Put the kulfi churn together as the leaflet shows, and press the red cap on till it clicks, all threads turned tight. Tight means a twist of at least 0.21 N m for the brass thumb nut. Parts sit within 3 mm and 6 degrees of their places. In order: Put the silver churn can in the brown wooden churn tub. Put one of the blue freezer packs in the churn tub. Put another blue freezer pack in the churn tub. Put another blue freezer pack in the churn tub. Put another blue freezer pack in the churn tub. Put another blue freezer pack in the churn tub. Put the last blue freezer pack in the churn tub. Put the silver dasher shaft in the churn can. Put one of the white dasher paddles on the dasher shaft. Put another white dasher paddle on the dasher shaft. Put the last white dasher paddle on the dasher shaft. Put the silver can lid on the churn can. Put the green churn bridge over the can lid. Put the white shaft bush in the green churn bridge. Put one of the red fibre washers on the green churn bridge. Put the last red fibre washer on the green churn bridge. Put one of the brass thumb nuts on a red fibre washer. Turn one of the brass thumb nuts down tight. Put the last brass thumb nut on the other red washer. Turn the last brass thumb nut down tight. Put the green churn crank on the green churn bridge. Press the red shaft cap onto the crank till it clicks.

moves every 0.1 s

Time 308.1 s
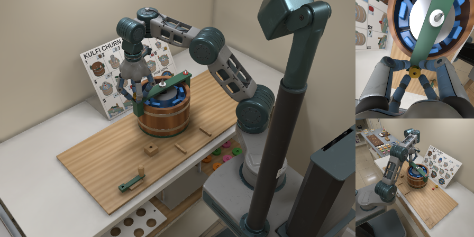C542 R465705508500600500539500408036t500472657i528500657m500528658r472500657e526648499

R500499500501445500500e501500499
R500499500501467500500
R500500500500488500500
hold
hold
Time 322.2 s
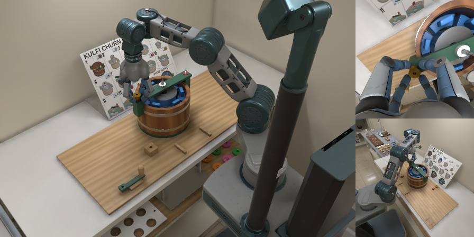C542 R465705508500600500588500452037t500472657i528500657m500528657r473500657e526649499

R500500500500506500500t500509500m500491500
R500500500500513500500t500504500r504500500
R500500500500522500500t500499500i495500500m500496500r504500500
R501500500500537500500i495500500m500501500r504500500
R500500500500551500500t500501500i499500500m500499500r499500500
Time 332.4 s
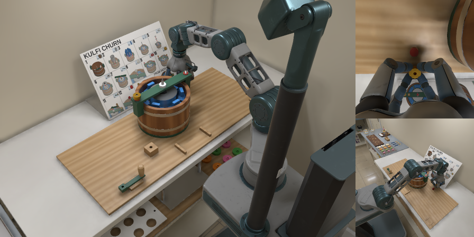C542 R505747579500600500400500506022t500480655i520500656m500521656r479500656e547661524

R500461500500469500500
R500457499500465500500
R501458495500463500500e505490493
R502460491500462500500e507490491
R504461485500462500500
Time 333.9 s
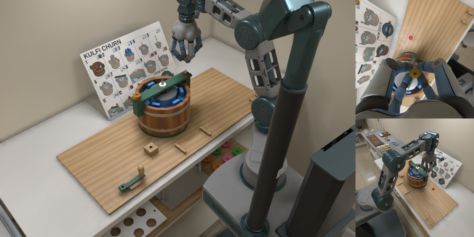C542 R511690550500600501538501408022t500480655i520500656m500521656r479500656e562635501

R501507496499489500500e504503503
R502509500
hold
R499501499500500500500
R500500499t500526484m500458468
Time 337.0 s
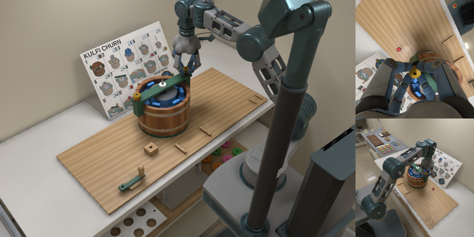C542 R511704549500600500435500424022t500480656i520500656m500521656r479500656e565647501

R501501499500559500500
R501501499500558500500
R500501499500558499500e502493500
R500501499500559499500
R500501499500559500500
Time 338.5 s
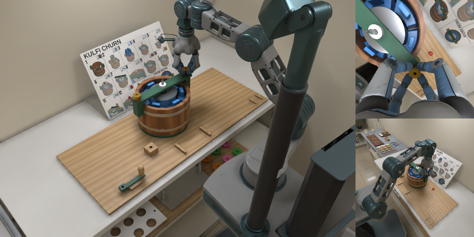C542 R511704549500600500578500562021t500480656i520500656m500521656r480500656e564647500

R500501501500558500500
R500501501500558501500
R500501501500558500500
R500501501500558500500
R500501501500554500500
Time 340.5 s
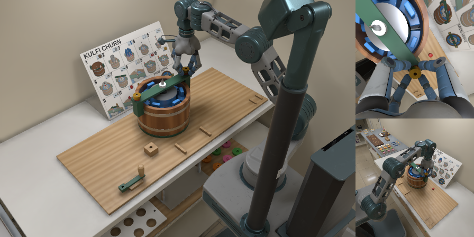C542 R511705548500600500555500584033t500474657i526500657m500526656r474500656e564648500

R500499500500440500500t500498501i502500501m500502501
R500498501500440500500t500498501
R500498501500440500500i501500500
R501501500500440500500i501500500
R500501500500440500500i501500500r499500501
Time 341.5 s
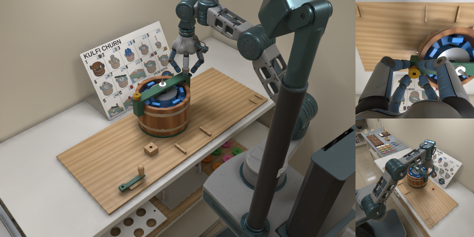C542 R511704548500600500400500504038t500472658i528500657m500529657r471500658e566648504

R501499501500440500500
R499500500500440500500
R500500500500440500500
R500500501500440499500e494500508
R500500500500440499500
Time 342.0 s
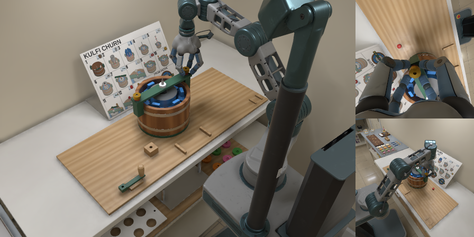C542 R511704549500600500463500407038t500472658i528500657m500529657r471500658e564648509

R500500499500440500500
R500499500500444500500
R500500501500465500500
R499501500500487500500
R500500499
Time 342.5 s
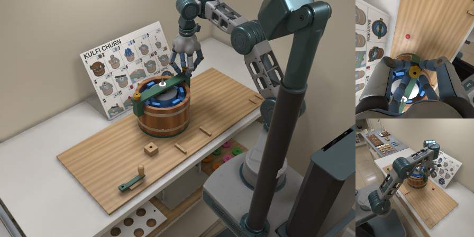C542 R511704549500600501528501404038t500472658i528500657m500529657r471500658e562648513

hold
R500500500
R500500500499502500500t500506500i495500500m500490500r506500500
R500500500500504500500
R500500500500510500500t500506500i495500500m500495500r506500500
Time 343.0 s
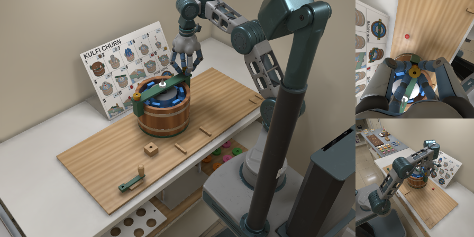C542 R511704549500600500525500403028t500476658i525500657m500523658r475500658e562648512

R500500500500517500500i495500500r506500500
R500500500500530500500t500500499i495500500r502500499
R500500500500546500500t500507497i492500497m500491496r509500496
R501500500500557500500t500518491i475500486m500473486r526500486
R500500500500560500500t500528484i462500473m500460473r540500472
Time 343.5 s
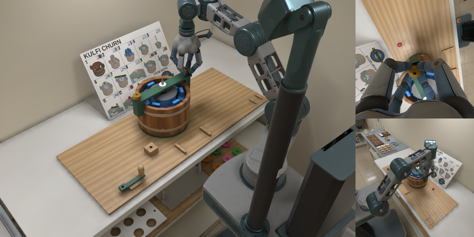C542 R511704549500600500450500414023t500479657i521500657m500521657r479500658e564648510

R500500500500560500500t500531481i458500467m500456467r544500466
R500499500500560500500t500530481
R500499500500561500500m500457466
R500499500501561500500
R500499500501560500500
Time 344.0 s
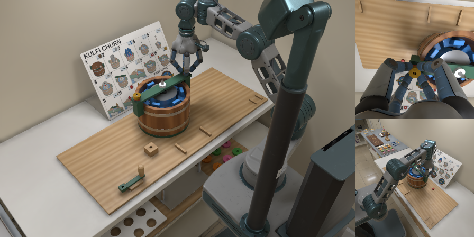C542 R511704549500600500400500508022t500479656i520500657m500520657r480500657e566648505

R500499499500560500500
R500499500500560500500
R500499500500560500500
R500499500500560500500
R500499499500560500500
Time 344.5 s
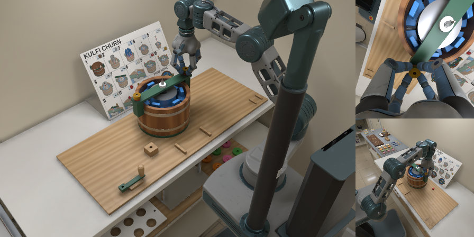C542 R511704549500600500463500593021t500479656i520500657m500520657r479500657e564648501

R501499499500560500500
R500499499500560500500
R500499499500560500500e502497500
R500499499501560500500
R501499499500561500500e506490501
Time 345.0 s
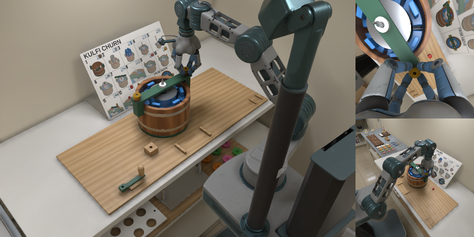C542 R511704549500600500567500574021t500480656i520500657m500520657r480500657e563647500

R500499500500561500500
R500499500500562501500
R500499499500561501500
R501499500500560500500
R500499500500560500500e506496502
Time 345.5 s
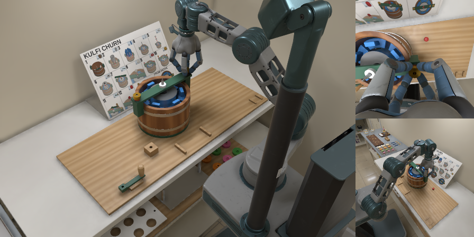C542 R511704549500600499596500473021t500480656i520500657m500520657r479500657e561649500

R500499499500547500500
R500499499501527501500
R500499500500509500500
hold
Rt500529482i458501467r543501466
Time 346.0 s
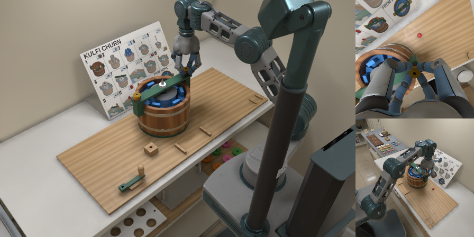C542 R511704549500600500582500443021t500480656i520500657m500520657r479500657e563648500

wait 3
R500498499
hold
hold
R500498499500497500500t500515492i476501486m500475486r525501486
R500498499500493500500t500501500i499500500m500501500r499500500
R500498499500487500500t500498500i502500500m500502500r498500500e498498498
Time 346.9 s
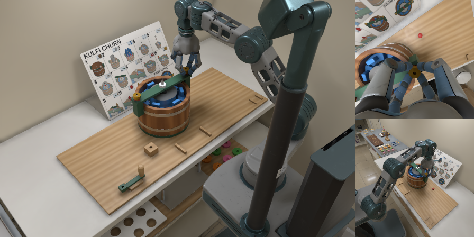C542 R511704549500600500585500447023t500479657i521500657m500521657r479500657e563648500

R500499499500478500500t500496500i504500500m500504500r496500500
R500500499500461500500t500496499i504500499m500503499r497500499
R500500500500447500500i502500499
R500500501500442500500t500499500r498500500
R500499501500442500500i501500500m500502500r498500500
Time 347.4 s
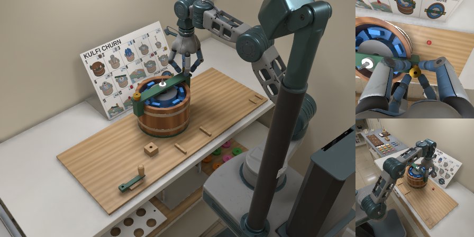C542 R511704548500600500598500520032t500474656i526500657m500525657r475500657e565647501

R501500501500442500500t500499501
R501501500500441500500m500502501
R500502499500440500500i501500501r499500501
R500501500500440500500t500499500r499500500
R500501500499440500500e500496501
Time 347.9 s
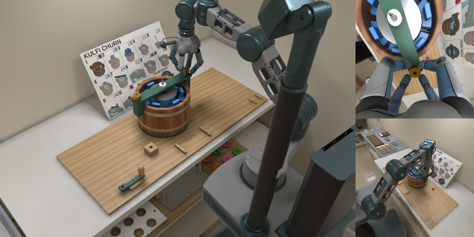C542 R511704549500600501527499596035t500473657i527500657m500528657r473500658e566649505

R500501500499440500500i501500500e501495496
R499500499499440500500
R500499500500440500500
R500501501500440500500
R500500500500440500500
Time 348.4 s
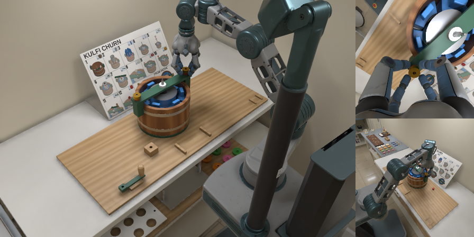C542 R511704549500600500425500567036t500472657i528500657m500528658r472500657e566648507

R500499499500440500500
R500500500500440499500
R500501500500440499500
R500501500500440500500
R500500500500440500500
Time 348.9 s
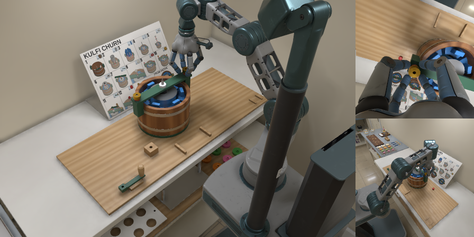C542 R511704549500600501404500473036t500472657i528500657m500528658r472500657e563648512

R501500500500440499500e496500504
R500500500500440499500e498500501
R500500499500440500500e500499500
R500500500500440500500e500499500
R500500500500443500500e500499500
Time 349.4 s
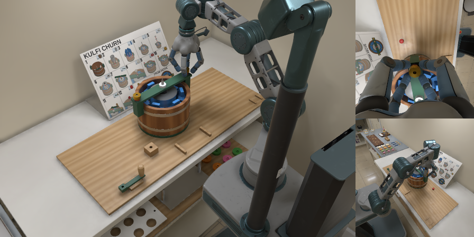C542 R511704549500600500482500402036t500472657i528500657m500528658r472500657e562648513

R500500500500462500500
R500500500500485500500
hold
hold
hold
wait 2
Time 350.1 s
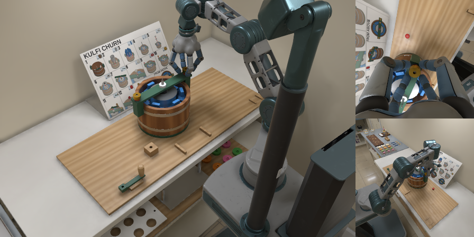C542 R511704548500600500527500404036t500472657i528500657m500528658r472500657e561648513

hold
R500501500
hold
R500500500
hold
Rt500504500i495500500m500495500r504500500
R500500500500502500500r509500500
R500500500500505500500t500504500i495500500m500495500r504500500
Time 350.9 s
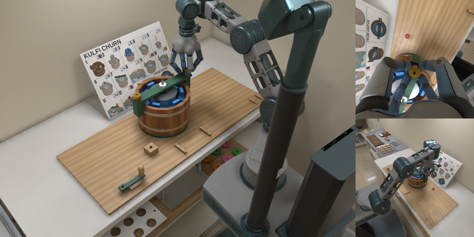C542 R511704549500600500526500403033t500474657i526500658m500526658r474500657e561648513

R500500500500512500500t500504500i495500500m500495500r504500500
R500500500500521500500t500503499i494500498m500494498r506500498
R500500500500537500500t500515492i476500487m500476487r524500487
R500500500500552500500t500525485i462500474m500462474r538500474
R500499500500559500500t500528482i457500467m500457467r543500467
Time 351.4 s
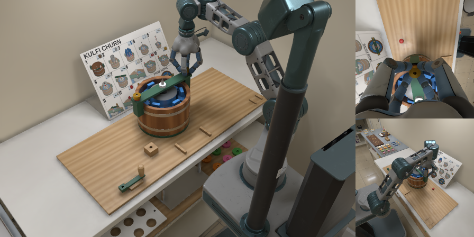C542 R511705549500600500472500404022t500479656i522500657m500521657r480500657e563648511

R500499499500560500500
R500499499501560500500m500459468
R500498499501560500500
R500498499500560500500
R500499499500560500500
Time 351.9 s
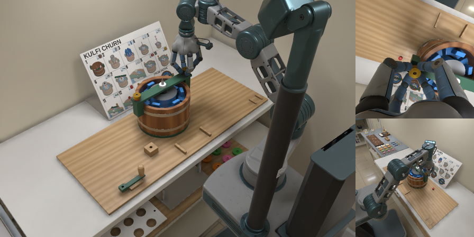C542 R511705549500600500402500483022t500479656i521500657m500520657r480500656e566648506

R500498499500560500500
R500498499500560500500
R499498499500560500500
R500498499500560500500
R499499499500560500500
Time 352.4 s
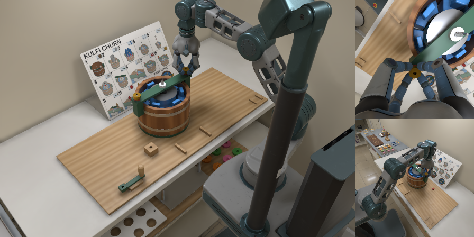C542 R511705549500600500441500581022t500479656i521500657m500520657r480500656e565647502

R499499499500561500500
R499498499500560500500
R499498499500560500500
R499499499500560500500e502494499
R499499499500560500500
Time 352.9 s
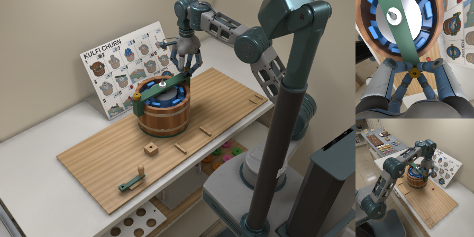C542 R511705549500600500546500589022t500479656i521500656m500520657r480500656e564647500

R499498500500561501500
R500498500500561501500
R500499500501560500500e499499499
R499499500500560500500e508494502
R499498500500561500500
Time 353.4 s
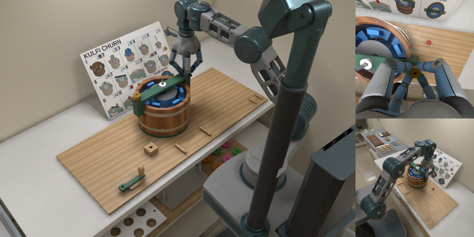C542 R511705549500600500600500498022t500479656i521500657m500520657r480500656e564647500

R499498500500559501500
R500499500500539501500
R500499500500515500500
R500498500500503500500
hold
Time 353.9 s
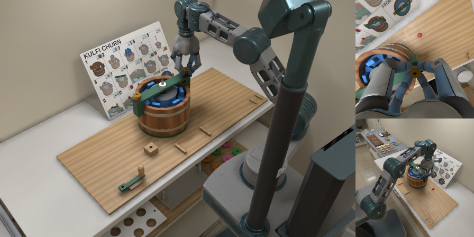C542 R511705549500600499583499444022t500479656i521500657m500520657r480500656e562649500

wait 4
R500497500t500526484m499459467
hold
hold
R500497500501498500500t500515492i474500485m499474485r526500485
R500497500501494500500t500501499i497500499m500497499r503500499e497496499
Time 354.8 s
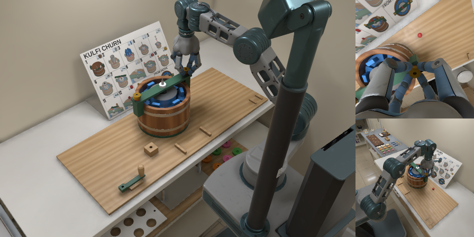C542 R511705549500600500583500445022t500479656i521500657m500520657r480500656e562648500

R500497500500486500500t500498500i502500500m500502500r498500500
R500497500500477500500t500496500i504500500m500504500r496500500
R500498500500462500500
R500500500500448500500m500501499
R501501500500443500500t500501500
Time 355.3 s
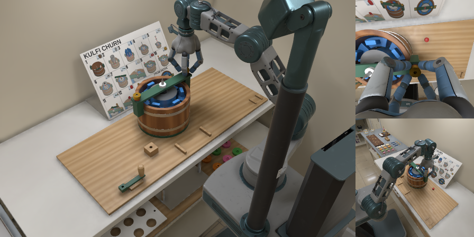C542 R511704549500600500599500487031t500475656i525500657m500525657r476500657e563647500

R501500500500444500500t500501500i501500500m500502500r498500500
R500499500500443500500t500500501
R500499501500442500500t500498501i502500500m500503500r497500500
R501501501500441500500t500497501m500502500
R500501500500440500500
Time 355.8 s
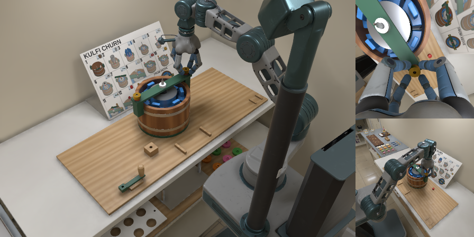C542 R511704549500600501550500587034t500474657i527500657m500527657r473500657e566649503

R500502499500440500500
R500501499499440500500
R500501500499440500500t500499500e500497501
R499501500500440500500
R501500499500440500500e501499496
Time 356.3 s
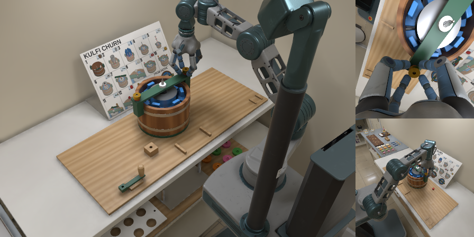C542 R511704548500600500444499583036t500472657i528500657m500528657r472500657e566648505

R501499500500440499500
R500500499500439499500
R499499500500439500500
R500500501500440500500
R500500500500440500500
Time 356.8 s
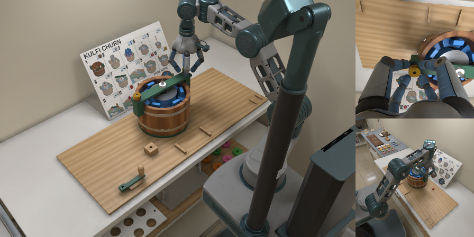C542 R511704549500600500401500486037t500472657i528500657m500528657r472500657e565648508

R500500500500440500500
R500500500500440499500
R500501500500440499500e495499506
R500501500500440500500
R501500500500441500500e497500505
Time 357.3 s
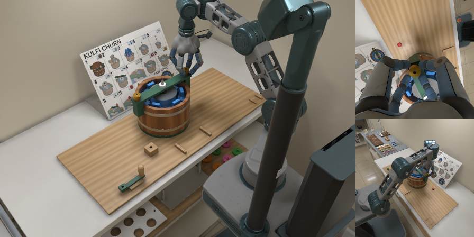C542 R511704549500600500459500409037t500472657i528500657m500528657r472500657e562648512

R500500500500442500500e498499502
R499500499500460499500
R500500499500483500500
hold
hold
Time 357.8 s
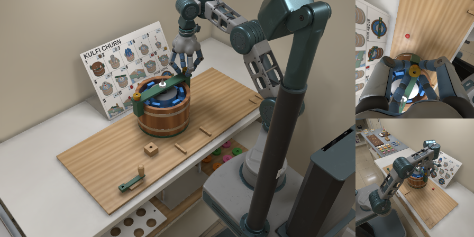C542 R511704548500600500527500404037t500472657i528500657m500528657r472500657e562648513

hold
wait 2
R500501500
hold
R500501500
hold
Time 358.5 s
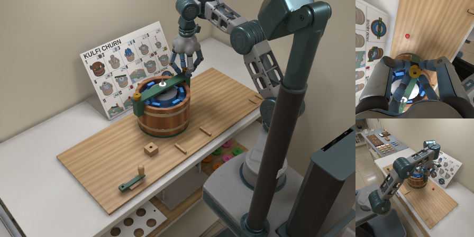C542 R511705548500600500527500404037t500472657i528500657m500528657r472500657e562648513

hold
R500500500500502500500t500502500i498500500m500498500r502500500
R500500500500506500500t500503500
R500500500500514500500t500507497i488500495m500488495r512500495
R500499500500523500500t500503500i497500500m500497500r503500500
R500500500500538500500t500503501i497500501m500498501r502500501
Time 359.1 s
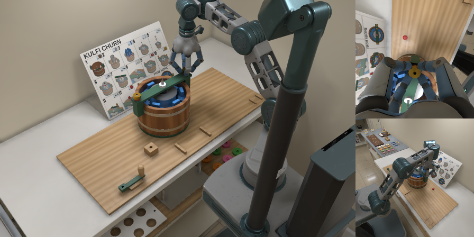C542 R511705549500600500507500400027t500476656i523500656m500522655r477500655e562648512

R500499500500552500500t500505498i491500496m500492497r508500497
R500500500500559500500t500516491i473500485m500474485r526500485
R500500500500560500500t500526483i460500471m500461471r540500471
R500499500500560500500t500525484i461500470m500461471r539500471
R500498500500560500500m500462472
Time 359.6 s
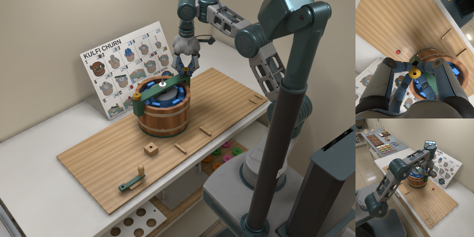C542 R511705549500600499417500444022t500479655i521500656m500520655r479500655e565648508

R500498499501560500500
R500498499501560500500i462500471
R500498499500561500500
R500498499500560500500
R500498499500560500500e496495488
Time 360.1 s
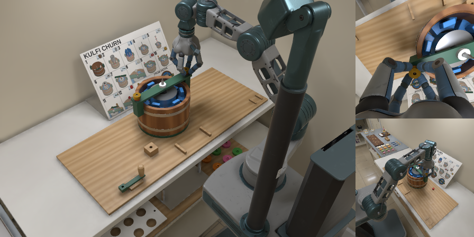C542 R511705549500600500413500550022t500479655i521500655m500520655r479500655e566648503

R500498499500560500500
R500498499500560500500
R500498499500560500500
R500498499500560500500e497500498
R500498499500560500500
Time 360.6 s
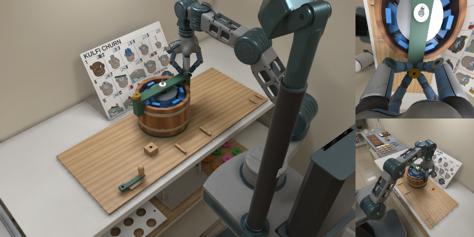C542 R511705549500600500496500600022t500479655i520500655m500520655r479500655e563649500

R500498499500560500500
R500498499500560500500
R500498499500560500500
R500498499500560500500
R500498499500560500500
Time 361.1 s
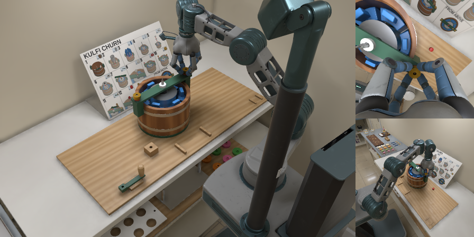C542 R511705549500600500592501538022t500479655i521500655m500520655r479500655e558649500

R500498499500561500500
R499498499500561499500
R499498499500556499500e487498503
R499498499500535500500
R500498499500513500500
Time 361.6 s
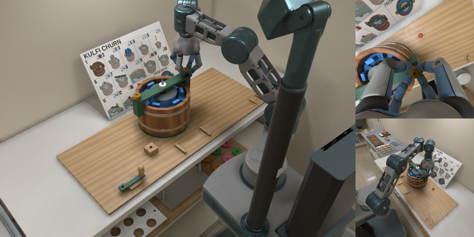C542 R511705549499600500583500445022t500479655i521500655m500520655r480500655e552649501

hold
hold
R500498500501497500500t500518490i469500480m500470481r530500480
R500498500501493500500t500506497i489500495m500489495r511500495
R500498499500486500500t500499500i501500500m500501500r499500500
